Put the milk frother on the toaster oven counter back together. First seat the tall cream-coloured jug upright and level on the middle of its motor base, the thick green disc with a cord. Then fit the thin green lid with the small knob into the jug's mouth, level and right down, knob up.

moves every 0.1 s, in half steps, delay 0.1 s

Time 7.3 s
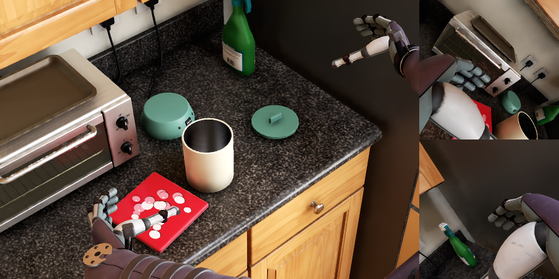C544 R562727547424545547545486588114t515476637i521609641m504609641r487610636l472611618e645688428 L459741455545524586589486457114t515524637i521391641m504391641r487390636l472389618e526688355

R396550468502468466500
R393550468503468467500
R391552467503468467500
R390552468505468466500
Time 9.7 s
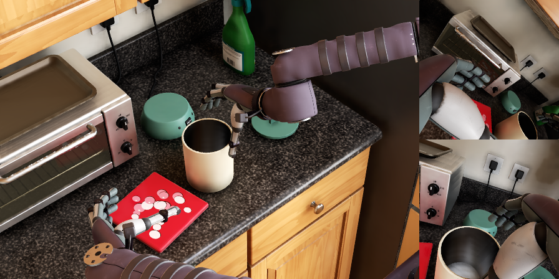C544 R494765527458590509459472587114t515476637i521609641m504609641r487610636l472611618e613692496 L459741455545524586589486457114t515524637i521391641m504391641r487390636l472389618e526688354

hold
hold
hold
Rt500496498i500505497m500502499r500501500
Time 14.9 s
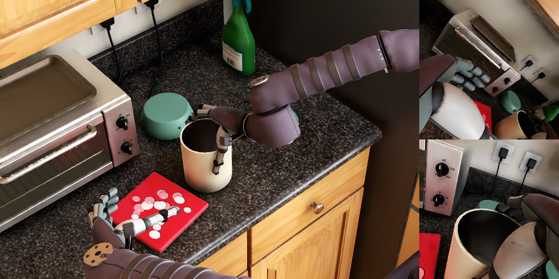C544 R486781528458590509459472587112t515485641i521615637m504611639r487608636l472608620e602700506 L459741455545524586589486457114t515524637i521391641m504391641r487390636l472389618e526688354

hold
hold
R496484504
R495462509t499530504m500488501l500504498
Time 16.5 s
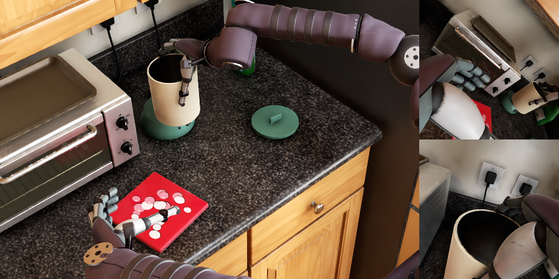C544 R467761564459591509460473588113t515485641i521615637m504611640r487607637l472608620e590714517 L459741455545524586589486457114t515524637i521391641m504391641r487390636l472389618e526688354

R464516562
R473514543
R484506523
hold
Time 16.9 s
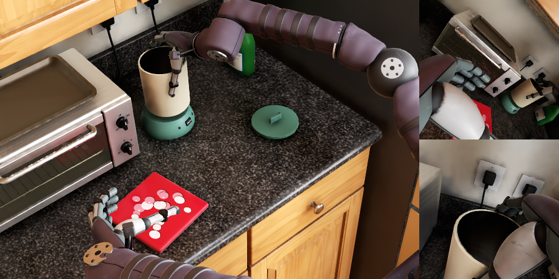C544 R460765577459591509460473588113t515485641i521615637m504611640r487607637l472608620e581724520 L459741455545524586589486457114t515524637i521391641m504391641r487390636l472389618e526688354

hold
hold
hold
R499498499
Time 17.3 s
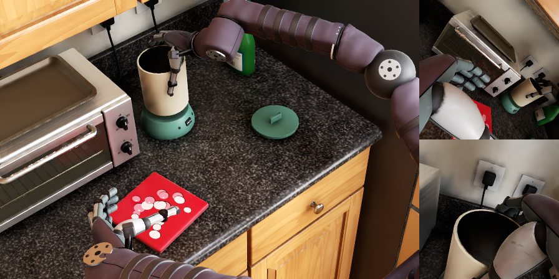C544 R460765578458590509460473588113t515485641i521615637m504611640r487607637l472608620e580725520 L459741455545524586589486457114t515524637i521391641m504391641r487390636l472389618e526688354

R499500499
R499506499501500501500
R500514497
R500516497501500501500
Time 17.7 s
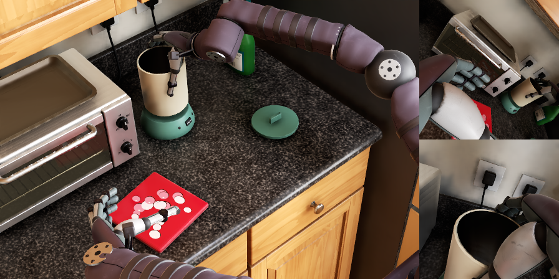C544 R460765578458590509460472587113t515485641i521615637m504611640r487607637l472608620e580726520 L459741455545524586589486457114t515524637i521391641m504391641r487390636l472389618e526688354

R500516497
R499510499
R499508499
R497504497
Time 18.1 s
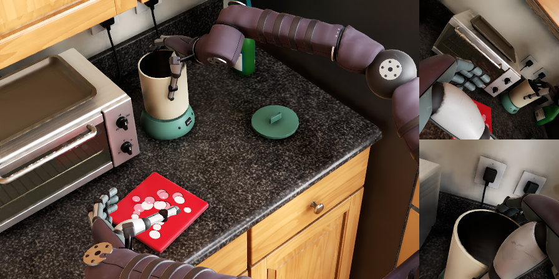C544 R460768578458590510460472587113t515485641i521615637m504611640r487607637l472608620e581726521 L459741455545524586589486457114t515524637i521391641m504391641r487390636l472389618e526688354

R497504497t500522504i499486503m500491501r501498500l499500500
R498504496t500507502i500495502m500497501r500499500l499500500
Rt500499500i500501500m500501500r500501500l500501499
R500502494t500497499i500503498m500503498r500503499l500503498
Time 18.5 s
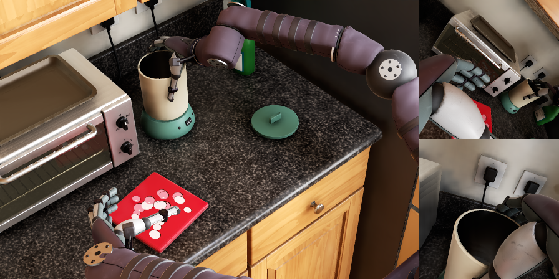C544 R460769578457590510460472587114t515485641i521616637m504612640r487607636l472608620e581726521 L459741455545524586589486457114t515524637i521391641m504391641r487390636l472389618e526688354

R500500494t500497499i500504497m500505497r500505498l500505497
R501500493t500482491i500514487m500511490r501515491l499515491
R501496493t499468478i500514487m500521482r501522485l498519486
R501496496t500473481i500512489m500517486
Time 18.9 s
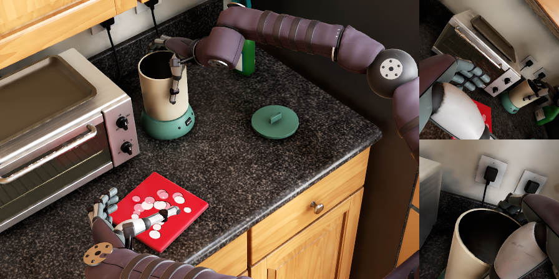C544 R460769577458590510460472587114t516472636i521626629m504621633r487618631l471619613e581725521 L459741455545524586589486457114t515524637i521391641m504391641r487390636l472389618e526688354

R500496497t500486489i500504497m500509493r500510492l499508493
Rt500485491r500505496
Rt499492494l499505496
Rt500497497i500500501l499505495
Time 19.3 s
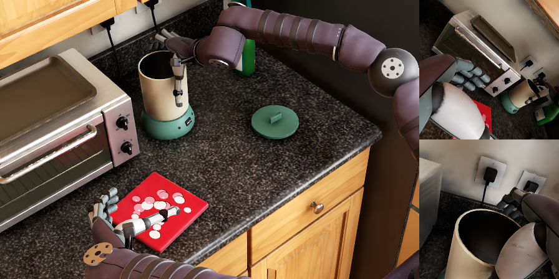C544 R461768577458590510460472587114t516454623i521634623m503634623r488633620l470629605e582725521 L459741455545524586589486457114t515524637i521391641m504391641r487390636l472389618e526688354

hold
Rt500499498
R500496497l500501499
R500480494
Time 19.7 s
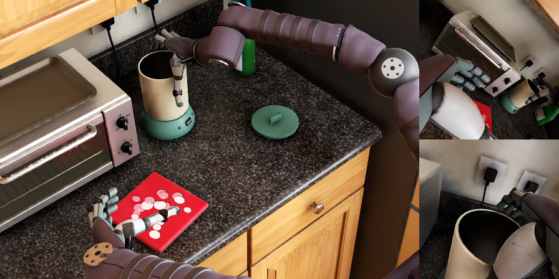C544 R461768577458590510460472587114t516452621i521634624m503634623r488634619l469633600e582725521 L459741455545524586589486457114t515524637i521391641m504391641r487390636l472389618e526688354

R502462489
R516442474
R533434459
R549440445499502501500
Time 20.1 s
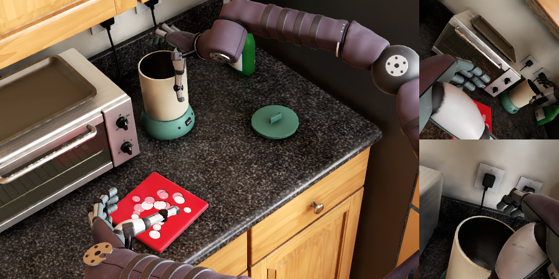C544 R462761574457590510460472587114t516452620i521634624m503634623r488634619l469634600e583722520 L459742455545524586589486457114t515524637i521391641m504391641r487390636l472389618e526688354

R559458437
R553474443500500500500
R540484458
R520492475
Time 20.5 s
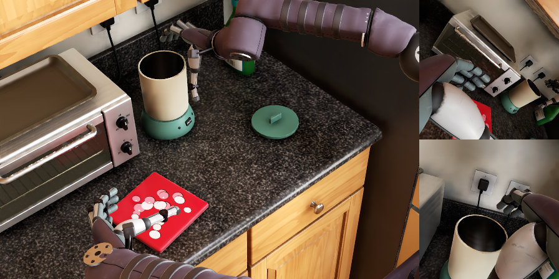C544 R472754564456589510461471588114t516452620i521634624m503634623r488634619l469634600e594711516 L459741455545524586589486457114t515524637i521391641m504391641r487390636l472389618e526688354

R507498490
hold
hold
hold
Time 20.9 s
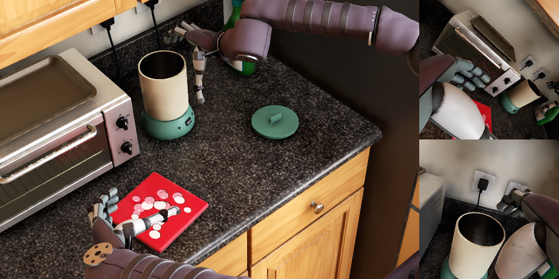C544 R474753562457590510461471587114t516452620i521634624m503634623r488634619l469634600e597709514 L459741455545524586589486457114t515524637i521391641m504391641r487390636l472389618e526688354

hold
Rt500502503i499497503m500491504r500498501
Rt500508508i497489509m500457506r499472508l499492508
Rt500516513i495481514m501418485r500425498l500447522
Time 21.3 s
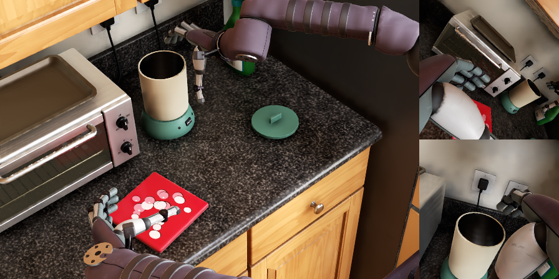C544 R474753562457590510461471587114t515452620i521633624m503632624r488634619l469634600e597709514 L459741455545524586589486457114t515524637i521391641m504391641r487390636l472389618e526688354

Rt499519513i495480513m502419464r503407465l505407500
Ri497486508m503448457r504430446l509410457
Rt500509505i499493504l507452444
Rm501495489r501494481l504489465
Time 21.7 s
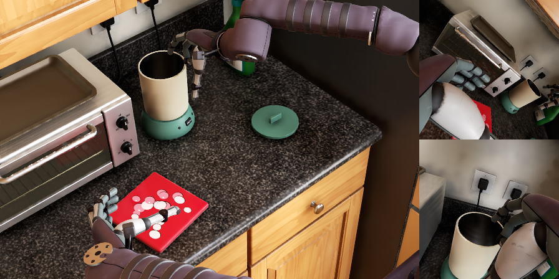C544 R474753562457590510461471588087t514472636i515611640m506539590r490534582l475532587e597709514 L459741455545524586589486457114t515524637i521391641m504391641r487390636l472389618e526688354

Rm501498493r501499493l502501488
R501500499t500508503i500493500l501501495
R511500497503500503500t500512502i500488500
R524500492506498508500t500512502i500489500m500499499
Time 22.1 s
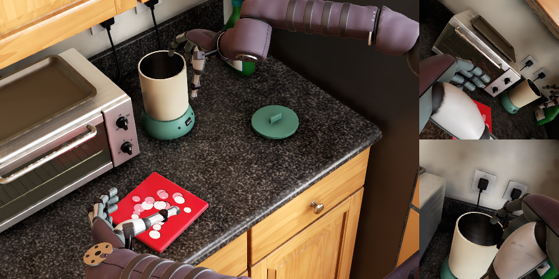C544 R474753562457590510461471587080t515476638i515608641m507536581r491532571l478531564e597709514 L459741455545524586589486457114t515524637i521391641m504391641r487390636l472389618e526688354

R549502489512494517500t500512500i500489500
R572506485513492521500t500511500i500489500
R596514486515488522500t500511500i500489500
R609524487512486522500t500511500i500488500
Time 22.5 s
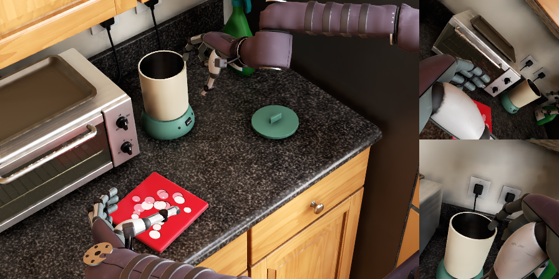C544 R483753561448584515462461584052t515495640i515591641m507535580r492532570l478532563e607703510 L459741455545524586589486457114t515524637i521391641m504391641r487390636l472389618e526688354

R614538495506486517500t500512500i500488500e590460445
R613548505499486510500t500512500i500488500
R607558515492486503500i500488500
R598562521486488498500t500505500i500488500
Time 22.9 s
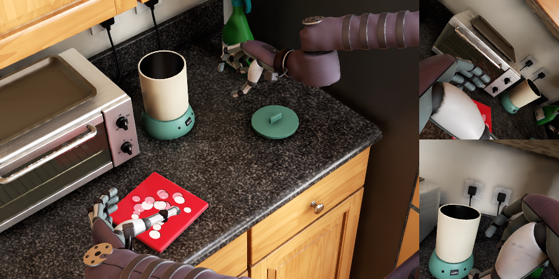C544 R503759561439578513459454579031t515509640i515576641m507535580r492532570l478532563e622695501 L459741455545524586589486457114t515524637i521391641m504391641r487390636l472389618e526688354

R574556520486492495500t500503500i500494500e505484472
R552540518489494495500t500504500i500496500e484480471
R534530513490496496500t500502500
R530526515490498496500t500502499i500491497m500500499r500500499l500500499
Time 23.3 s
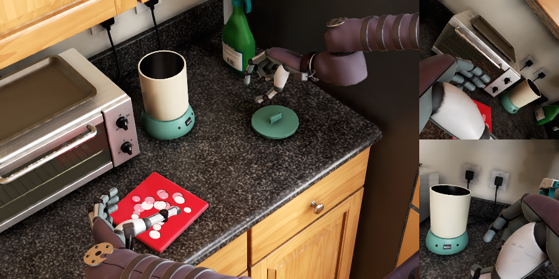C544 R515768563440580503454462580021t515514640i515567641m507535580r492532570l478532563e626693496 L459741455545524586589486457114t515524637i521391641m504391641r487390636l472389618e526688354

R530528515490498493500t500503500i500499500m499500500r499500500l500499500
R535536519487496491500t500507499i500494498m500500499r500500499l500500499
R550554528480496486500t500502500i500504501m500500501r500500501l500500501
R561568538474496484500
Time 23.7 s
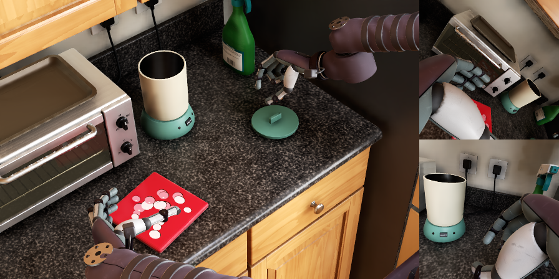C544 R521772565442581498451468581016t515518640i515563640m506535579r491532570l478531563e622691494 L459741455545524586589486457114t515524637i521391641m504391641r487390636l472389618e526688354

R558570541471496484500
R546558535475496485500
R532542524481498488500l500500499
R519526515
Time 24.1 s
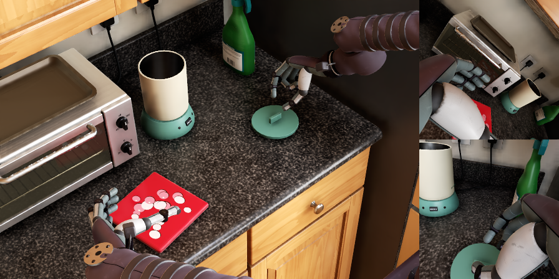C544 R532785572450585481447487584017t515518639i515565640m507535580r491532570l478532563e617693498 L459741455545524586589486457114t515524637i521391641m504391641r487390636l472389618e526688354

R509514508496500496500
hold
hold
hold
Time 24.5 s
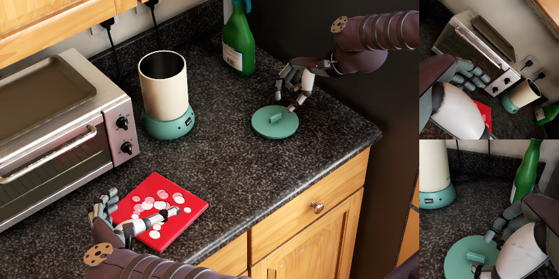C544 R534787573453585478446491584017t515518639i515565640m507535580r491532570l478532562e615694500 L459741455545524586589486457114t515524637i521391641m504391641r487390636l472389618e526688354

R492510500i500501500
R484524502500498500500t500505499i500496499m500500499r500500499
R479538505t500503500i500497500m500501500r500501500
R478546506500496500500t500505499i500495499m500500499r500501499l500500499
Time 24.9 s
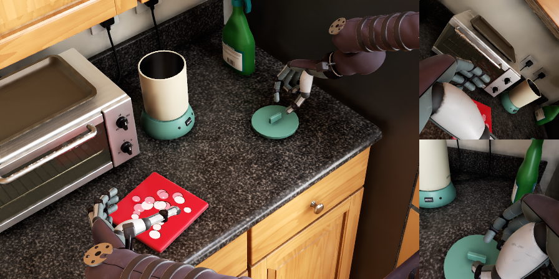C544 R533789573453585478446491584014t515520639i515564640m507535580r491532570l478532562e615695501 L459741455545524586589486457114t515524637i521391641m504391641r487390636l472389618e526688354

R480546503t500501501i500499501m500500501r500500501l500500501
R483542501t500504500i500497500m500500499r500500499l500500499
R489532498t500500501i500500501m500500501r500499500l500500501
R491522497t500506499i500494498m500500499r500500499l500500499
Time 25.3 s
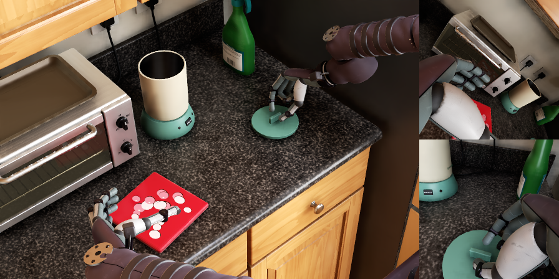C544 R530797574453585477444491583009t515523639i515561640m507535579r491532570l478532562e612699506 L459741455545524586589486457114t515524637i521391641m504391641r487390636l472389618e526688354

R494512497t500499500i500501500m500500501r500500501l500500501
hold
Ri500503501
Rt500503501i500497501
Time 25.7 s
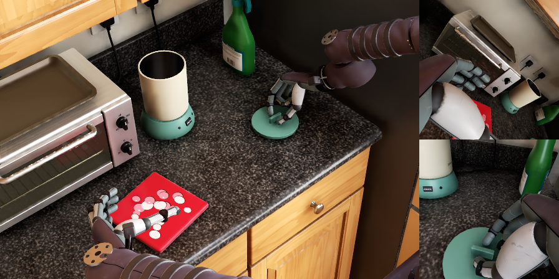C544 R529799574453585478445491583008t516524639i515561640m507535580r491532570l478532563e612700508 L459741455545524586589486457114t515524637i521391641m504391641r487390636l472389618e526688354

hold
Rt499504500i500495500
Rt499505500i500494500
Rt499505500i500494500
